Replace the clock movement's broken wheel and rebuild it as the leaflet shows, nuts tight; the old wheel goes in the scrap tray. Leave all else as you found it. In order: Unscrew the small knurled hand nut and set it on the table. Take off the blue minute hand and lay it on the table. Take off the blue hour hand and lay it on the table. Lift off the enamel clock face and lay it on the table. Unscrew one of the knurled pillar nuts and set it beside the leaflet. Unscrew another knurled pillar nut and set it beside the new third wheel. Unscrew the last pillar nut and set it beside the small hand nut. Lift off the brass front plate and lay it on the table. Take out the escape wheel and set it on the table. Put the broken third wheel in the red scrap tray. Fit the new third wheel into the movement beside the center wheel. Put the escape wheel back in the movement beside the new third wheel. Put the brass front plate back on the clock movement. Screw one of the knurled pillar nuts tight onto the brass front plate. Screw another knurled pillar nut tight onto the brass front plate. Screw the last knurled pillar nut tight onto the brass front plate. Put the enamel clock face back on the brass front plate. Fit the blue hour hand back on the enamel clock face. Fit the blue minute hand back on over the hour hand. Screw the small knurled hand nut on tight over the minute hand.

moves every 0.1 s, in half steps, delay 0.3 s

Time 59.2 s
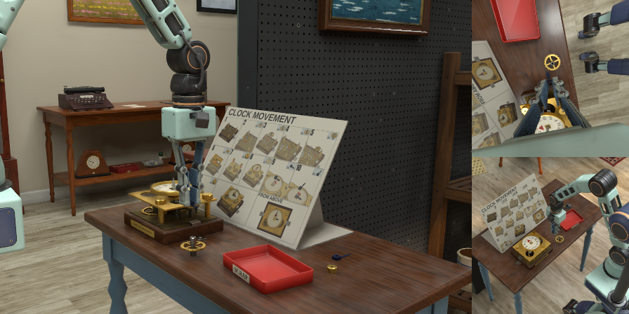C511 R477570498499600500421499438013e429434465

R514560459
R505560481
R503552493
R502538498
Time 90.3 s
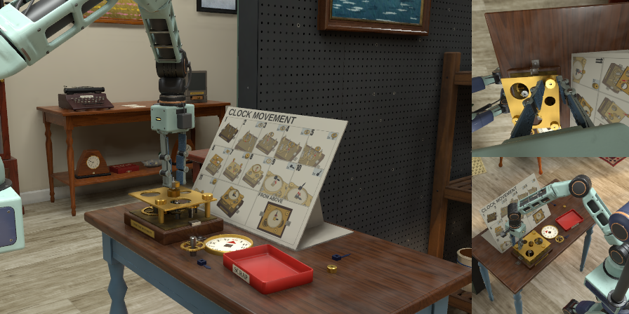C511 R462573556500600500572500569034e453459480

R500498502500612500500
R500500500500614500500
R500500500500614502500
R500500500500612502500
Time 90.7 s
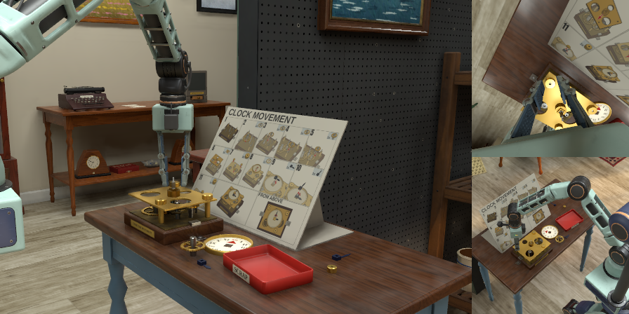C511 R462573556500600500600500500034e447455483

R500500500500614500500
R500500500500614500500
R500500500500614500500
R500500500500586500486
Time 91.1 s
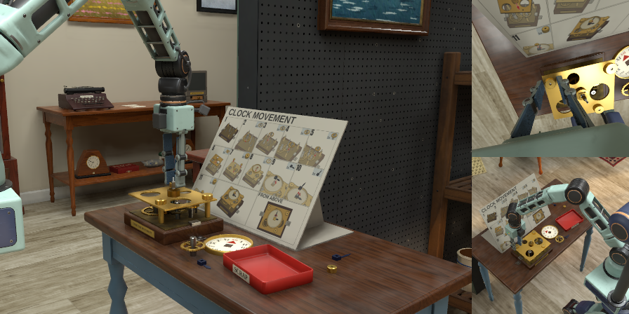C511 R462572556500600500556500417034e439453487

R500500500500542500500e496498503
hold
hold
R500500500500472500500
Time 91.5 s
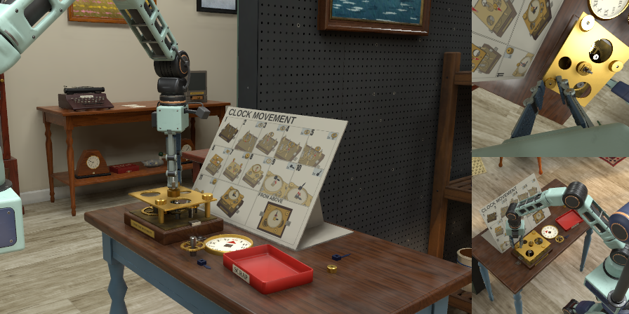C511 R462572556500600500487500401027e432451491

R500500500500428500500
R500500500500396500500
R500500500500388500500
R500500500500388500500
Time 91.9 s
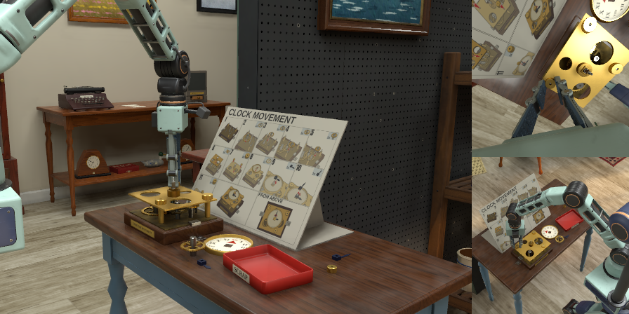C511 R462572556500600500502500400024e434451490

R500500500500388498500
R500500500500386498500
R500500500500386500500
R500500500500384500500
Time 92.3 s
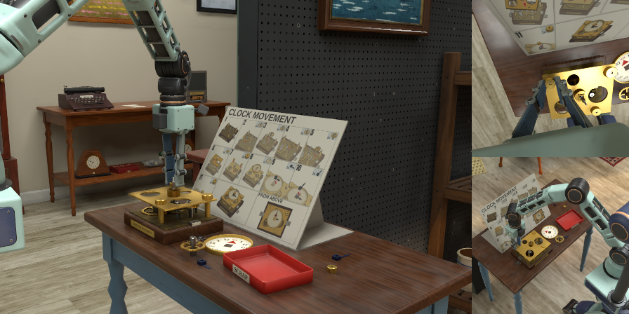C511 R462572556500600500577500436024e440453487

R500500500500386498500e536518482
R500500500500388498500
R500500500500386500500
R500500500500386500500
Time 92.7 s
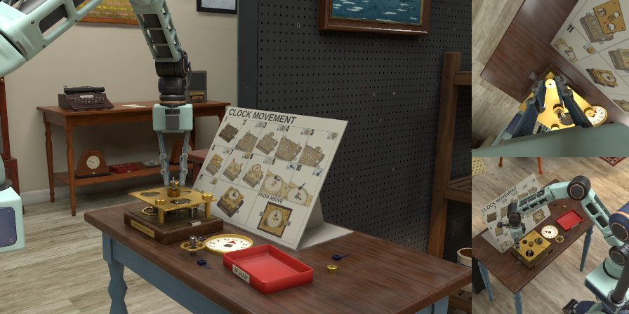C511 R462572556500600500598500518024e446455483

R500500500500386500500
R500500500500388500500
R500500500500388500500
R500500500500386500500e532528483
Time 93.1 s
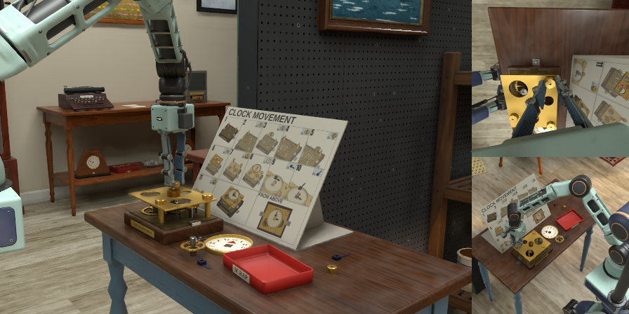C511 R462572556500600500549500587024e454459480

R500498500500386500500
R500498500502412500500
R500498500502460500500
hold
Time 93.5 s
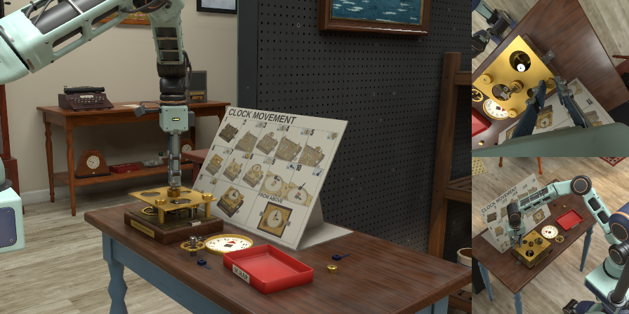C511 R462572556500600500476500597024e460465477

R500500500500500500500
hold
R500500500500500500510
R500500500500500500509
hold
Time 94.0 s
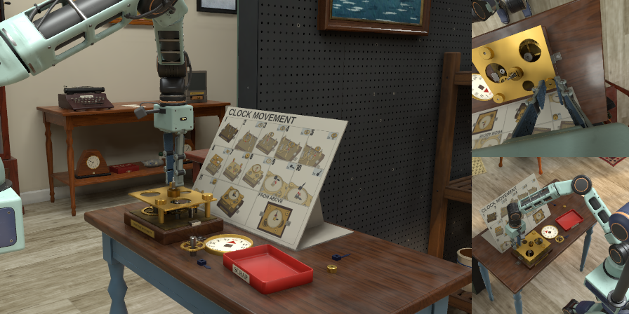C511 R462572556500600500440500580024e462467475

hold
R500500498500526500500
R500500500500570500500
R500500500500600502500
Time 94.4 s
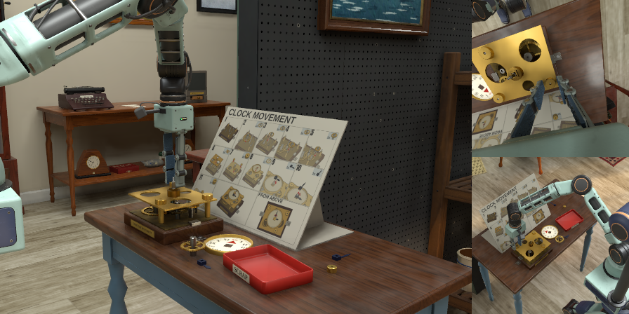C511 R462572556500600500440500580034e462467475

R500500500500610502500e477478510
R500498500500612500500
R500498500500610500500
R498500500500610502500
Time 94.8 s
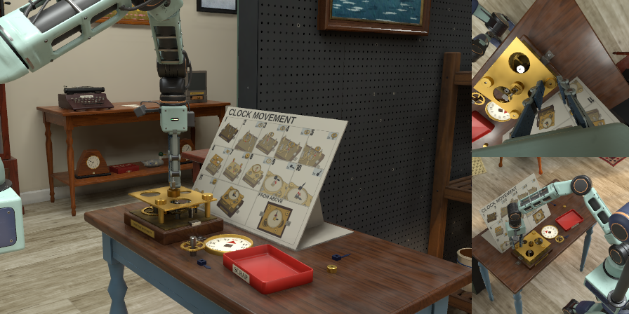C511 R462572556500600500492500600034e459464477

R500500500500608502500
R502500500500610500500e474486514
R500500500500610500500
R500500500500610502500
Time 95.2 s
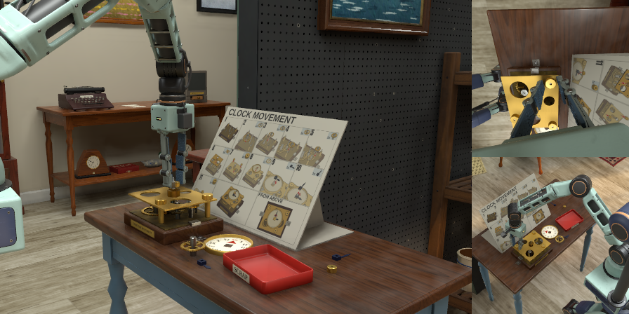C511 R462572556500600500569500572034e453459479

R500500500500608502500
R500500500500610500500
R500500500500610500500
R500500500500610502500
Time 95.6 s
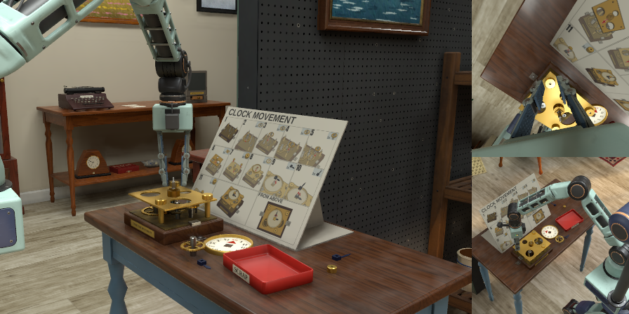C511 R462572556500600500600500507034e447455483

R500500500500608502500
R500500500500608500500e476494514
R500500500500608500500
R500500500500610502500
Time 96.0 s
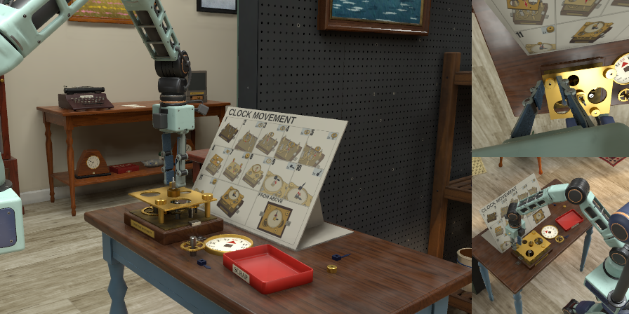C511 R462572556500600500563500422034e440453486

R500500500500612502500
R500500500500610500500
R500500500500610500500
R498500500500610500500
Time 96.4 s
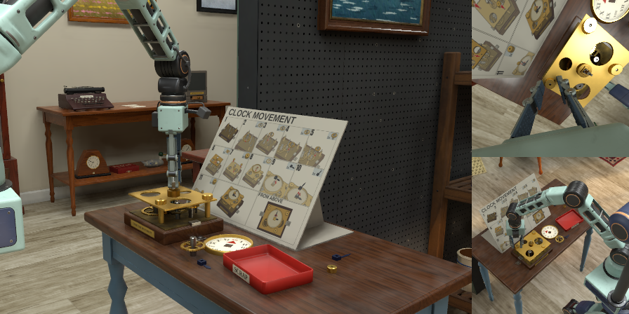C511 R462572556500600500484500401034e434452490

R500500500500608500500
R500500500500612502500
R500500500500612502500
R500500500500584500486
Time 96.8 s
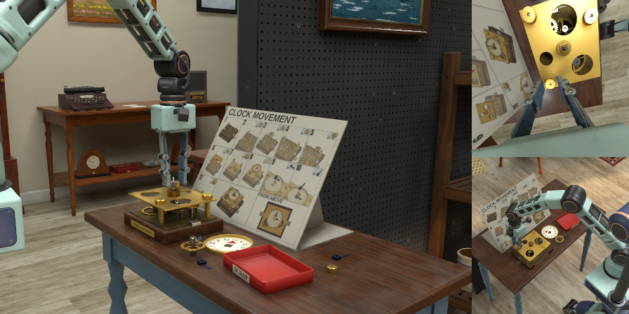C511 R462572556500600500416500446034e427451494

R500500500500538500500
hold
hold
hold
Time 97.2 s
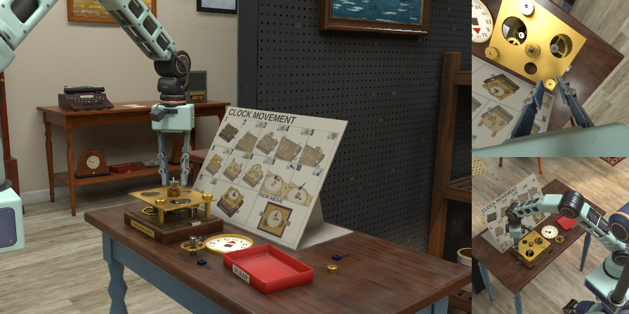C511 R462572556500600501401500513031e421452497

hold
R500500500500474498500
R500500500500430498500e524498488
R500500500500400500500
R502500500500390500500
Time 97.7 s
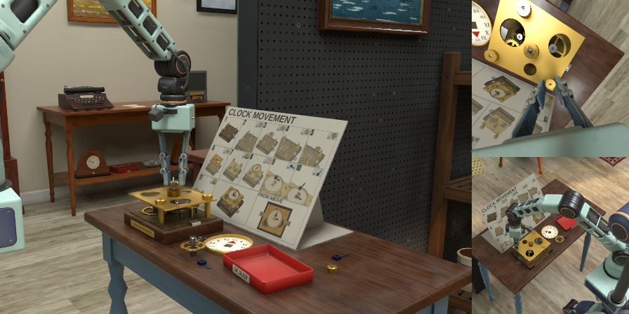C511 R462572556499600501401499514025e420452497

R500500500500390500500
R500500500500390500500
R500500500500388500500
R500500500500390500500
